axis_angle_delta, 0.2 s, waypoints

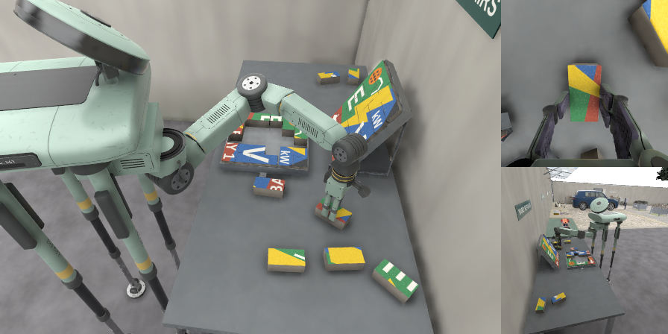R 717 -103 52, 0 0 -100, -73 -68 0, 51. Base. Camera 387 -690 858, 8 70 -71, 99 -13 -2

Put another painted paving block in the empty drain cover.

position: 0.0 0.0 0.5; gripper: 4.3
base: 0.0 0.0 0.0
